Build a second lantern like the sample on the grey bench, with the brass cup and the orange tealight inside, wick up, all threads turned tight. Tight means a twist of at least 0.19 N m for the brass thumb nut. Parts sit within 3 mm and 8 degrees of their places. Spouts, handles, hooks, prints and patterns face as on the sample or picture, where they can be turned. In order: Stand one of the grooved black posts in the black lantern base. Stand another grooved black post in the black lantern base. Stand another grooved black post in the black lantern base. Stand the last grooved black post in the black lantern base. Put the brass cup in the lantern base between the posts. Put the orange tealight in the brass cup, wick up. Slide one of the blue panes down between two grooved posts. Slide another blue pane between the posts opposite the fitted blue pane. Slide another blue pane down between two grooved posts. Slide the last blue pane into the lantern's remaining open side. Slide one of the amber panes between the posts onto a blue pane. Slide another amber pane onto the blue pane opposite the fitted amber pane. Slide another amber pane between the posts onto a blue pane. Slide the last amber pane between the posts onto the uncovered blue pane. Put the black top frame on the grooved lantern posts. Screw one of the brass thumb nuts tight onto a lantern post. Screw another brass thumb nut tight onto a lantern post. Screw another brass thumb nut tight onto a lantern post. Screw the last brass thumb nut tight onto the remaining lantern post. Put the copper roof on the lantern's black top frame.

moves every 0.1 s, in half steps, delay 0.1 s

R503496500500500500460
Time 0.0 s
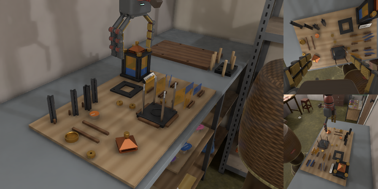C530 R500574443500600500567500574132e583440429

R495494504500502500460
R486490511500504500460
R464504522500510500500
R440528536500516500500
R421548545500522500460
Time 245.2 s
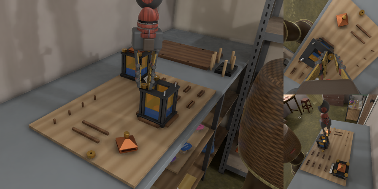C530 R510599441500600500400500498023e576449430

R504498499500606500500
R504498499500612500500
R503498500500612500500
R503498500500612500500
R503498500500612500500
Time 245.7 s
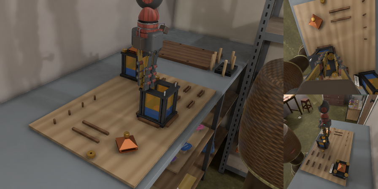C530 R510599441500600500441500580023e576449430

R502498499500614500500
R502498499500614500500
R504498499500614500500
R504496499501614502500
R502496499500606500500
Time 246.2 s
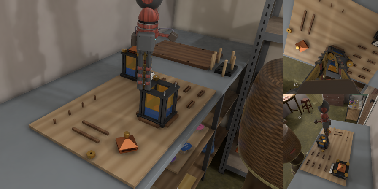C530 R510599441500600501534499594024e576449429

R501496502498570501500
hold
hold
R503496500500502500500
hold
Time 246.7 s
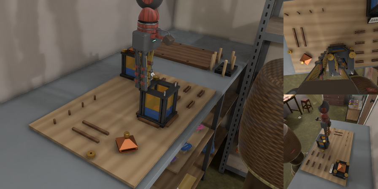C530 R510599441500600500561500579023e576449430

R503496500500502500512
hold
hold
hold
hold
hold
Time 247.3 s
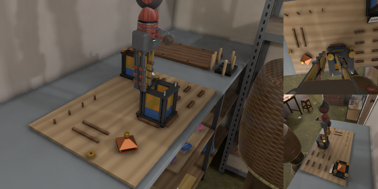C530 R510599441500600500561500579035e576449430

R504496499500492500500
R504494499500454500500
R503494500500412500500
R503492500500388500500
R503492500500382500500
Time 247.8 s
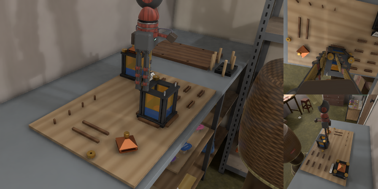C530 R510599441501600500515500599035e577449430

R502492499500382500500
R503490500500388500500
R503474500500422500500
R503456500498460501500
R499434496500474503500
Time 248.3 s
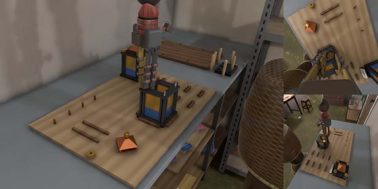C530 R510594441500600500441500581035e579447429

R498420491500470500503
R488422481500464500503
R480438470500462500503
R470462458500462500503
R464482447500462500500
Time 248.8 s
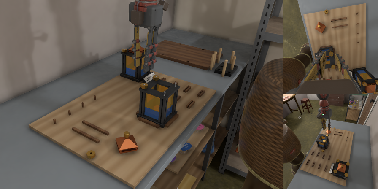C530 R506578435500600501419499559038e585441425

R456504433499462498500
R450520425500462500500
R445532419500462500500
R444536417498462501500
R443536415498460501500
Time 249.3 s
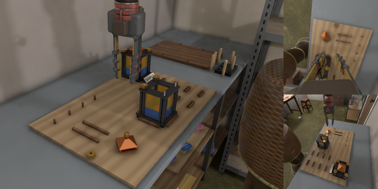C530 R492584416501600501404501529038e573448417

R444536417498460501500
R445538419500462503500
R448544422498462504500
R455552431497462502500
R462560444498462501500
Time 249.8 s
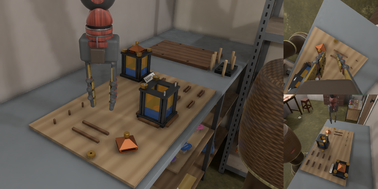C530 R477596396501600501400501494038e560462407

R470570458498462501500
R480578467500462503500
R491584482500464503500
R497584492498468501500
R502568499497476502500
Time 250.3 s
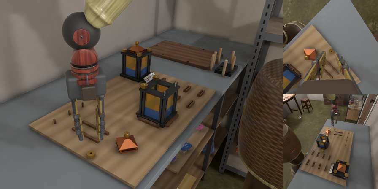C530 R472616388501600501407502463038e549477402

R501546502498484504500
R503520500500492503500
hold
hold
hold
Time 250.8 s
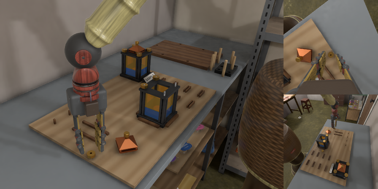C530 R472623388500600500410500456038e547481402

R501510502500496500500
R501522502500494500500
R503530500500494500500
R503524500
R506514501
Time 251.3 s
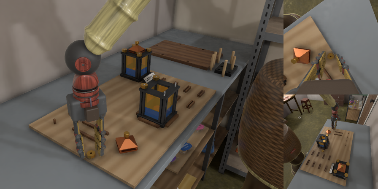C530 R471629388500600500412501453038e545485401

R506502501
hold
R503494500500500500478
hold
hold
hold
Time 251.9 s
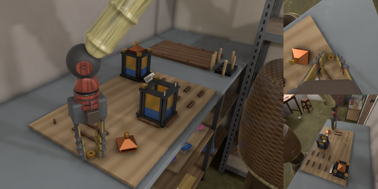C530 R472629388501600500412501453038e545486401

hold
hold
hold
hold
hold
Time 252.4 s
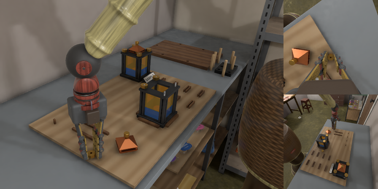C530 R472629388501600500412501453023e545486401

R502496499498500501491
R503492500
R503476500500496500500
R505456504501492502500
R517432512501482502500
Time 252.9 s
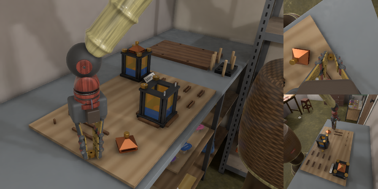C530 R472627388500600500413500451023e547483402

R537420525500474500500
R558424543499472498500
R575438556500472497500
R583450562500470497500
R583454562502470499500
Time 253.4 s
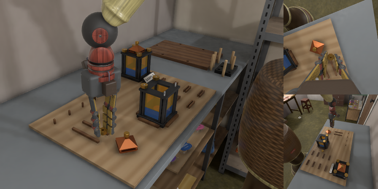C530 R484610397500600500426500433023e559464409

R584456564502472499500
R584456564502472499500
R586454563500472497500
R586454563502472499500
R584454564502472499500
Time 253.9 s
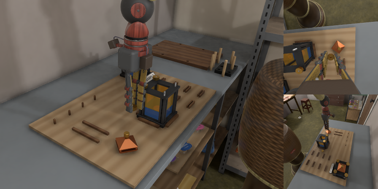C530 R505600413499600500445499417023e576449417

R584456564502470499500
R579458560500472497500
R571464554500476497500
R551484537502482499500
R527504519502488499500
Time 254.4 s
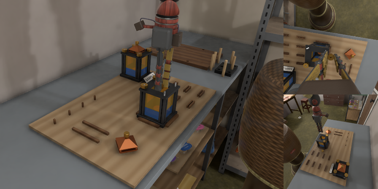C530 R525590428500600500466499406023e592440423

R510510507
hold
R503498500500498500500
hold
hold
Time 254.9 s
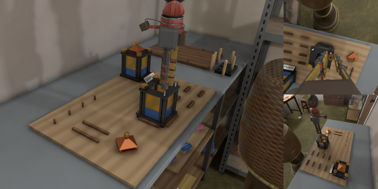C530 R526592430501600500470500405023e591440424

R503496500
hold
R502500499
R503504500
R503508500
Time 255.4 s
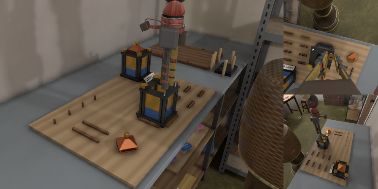C530 R526592430501600500470500405023e590441424

R503510500
R503510500501510502500
R503506500501524502500
R503502500500536500500
R503500500500540500500
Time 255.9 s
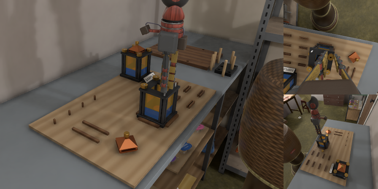C530 R526595430500600501460501408023e589442424

R503502500500542500500
R503500500500542500500
R503502500500542500500
R503504500501540502500
R503508500501540502500
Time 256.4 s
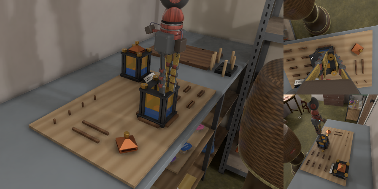C530 R526597430501600500429501429023e588443424

R503508500500540500500
R503506500498532501500
R503500500501518502500
Re480500500
R501500502500500500500
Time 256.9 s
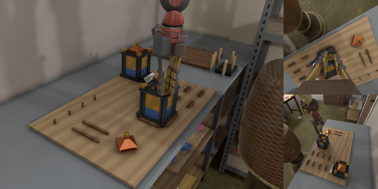C530 R526598429500600501414500450023e586443424

hold
hold
hold
R501498502500542500500
R501498502501586502500
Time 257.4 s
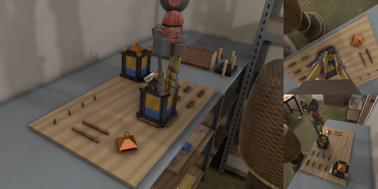C530 R526598429500600500409500458023e586443424

R501498502501608502500
R501498502500610500500
R502498503500610500500
R504498502501612502500
R504498502501612502500
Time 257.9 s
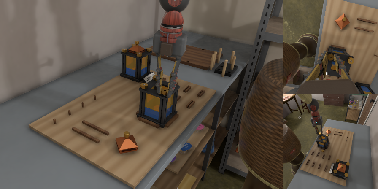C530 R526598429500600500414500550023e586443424

R504498502500612500500
R504498502500610500500
R504498502500610500500
R504498502500610500500
R504498502500612500500
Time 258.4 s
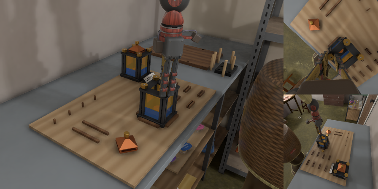C530 R526598430500600500493500600023e586443424

R506498501500612500500
R506498501500610500500
R504498499500610500500
R504498499500610500500
R504498499500610500500
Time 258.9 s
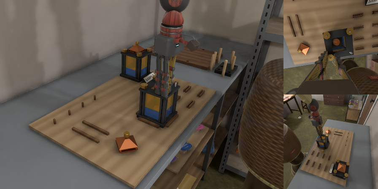C530 R526598430500600500579500561023e586443424

R504498499500610500500
R504498499500612500500
R504498499500612500500
R503498500500610500500
R503498500500610500500
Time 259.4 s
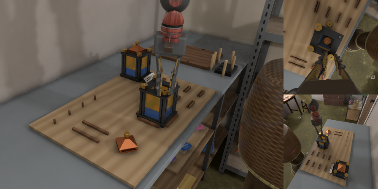C530 R526598430500600500595500469023e586443424

R502498499500610500500
R502496499500610500500
R502496499500610500500
R502496499500604500510
R502496499500572500500
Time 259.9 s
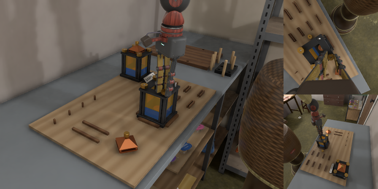C530 R527598430500600500529500404023e586443424

R503496500500534500500
hold
R503498500
hold
hold
R503496500
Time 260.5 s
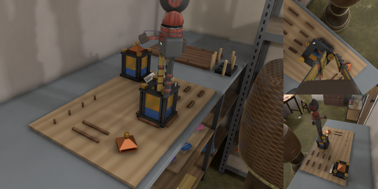C530 R526599430500600500515500401033e586443424

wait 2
R503496500500458500500
R503496500500414500500
R503496500500392500500
R503498500500390500500
R503498500498390501500
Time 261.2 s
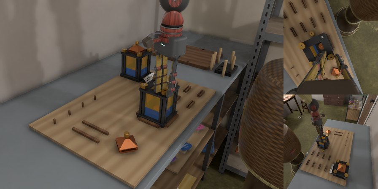C530 R526598430500600501573500432033e586443424

R503496500498390501500
R503496500500390500500
R503496500500390500500
R504498499500390500500
R503496500500390500500
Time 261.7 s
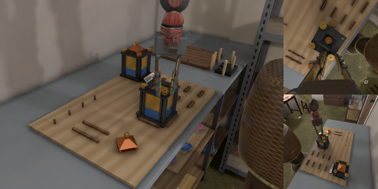C530 R526598430500600500598500522033e586443424

R503496500500390500500
R503496500500390500500
R503498500500390500500
R503498500500390500500
R503496500500390500500
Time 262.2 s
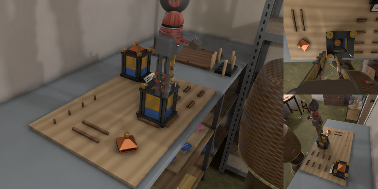C530 R526599430500600500537500593033e586443424

R503496500500390500500
R503496500500390500500
R503498500500390500500
R503496500500390500500
R503496500500390500500
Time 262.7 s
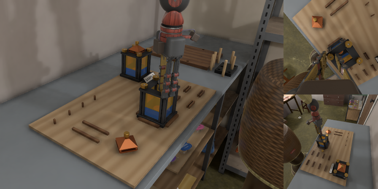C530 R526599430500600500444500583033e586443424

R503496500500390500500
R504498499500392500500
R503498498500392500500
R502496499500390500500
R503496500498390501500
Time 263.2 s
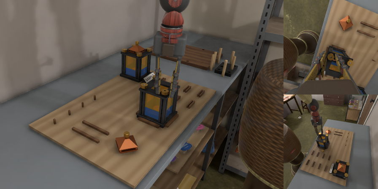C530 R526599430500600501400500501033e586443424

R503496500498390501500
R504498502500390500500
R503496500500396500483
R503496500500424500500
R503496500500456500500
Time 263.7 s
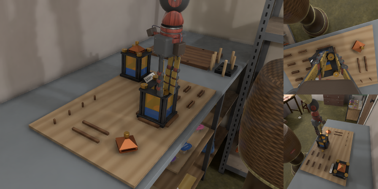C530 R526598430500600500436500423033e586443424

R503496500500482500500
R504498499500494500500
hold
R504498499500508500500
R503498500500544500500
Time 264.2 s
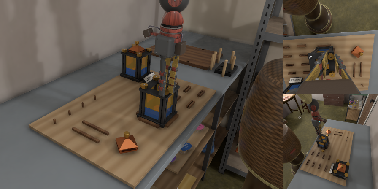C530 R526598430500600500441501419023e586443424

R503498500500584500500
R503498500501606502490
R503498500501610502500
R503498500500610500500
R503498500500612500500
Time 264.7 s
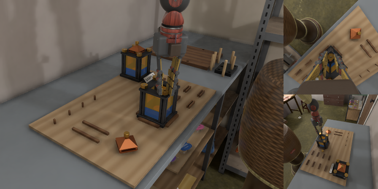C530 R526598430500600500400500491023e586443424

R503498500500612500500
R503498500500612500500
R503498500500612500500
R503498500501610502500
R503498500501610502500
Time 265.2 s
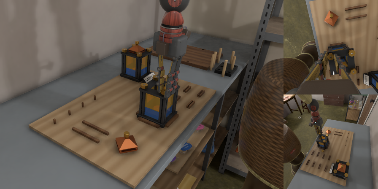C530 R526599430500600500438500578023e586443424

R503498500500612500500
R503498500500612500500
R503498500500610500500
R503498500500610500500
R503498500500612500500
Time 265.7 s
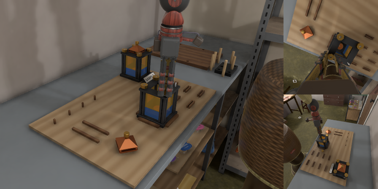C530 R526599430500600500530500595023e586443424

R503498500501612502500
R503498500500612500500
R503498500500610500500
R503498500500610500500
R503498500502612499500
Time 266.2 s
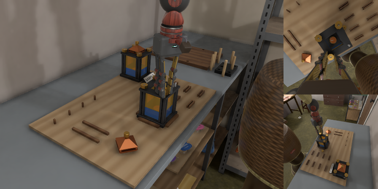C530 R526599430500600500596500528023e586443424

R503498500502612499500
R503498500500612500500
R503498500500610500500
R503498500500610500500
R503498500500612500500
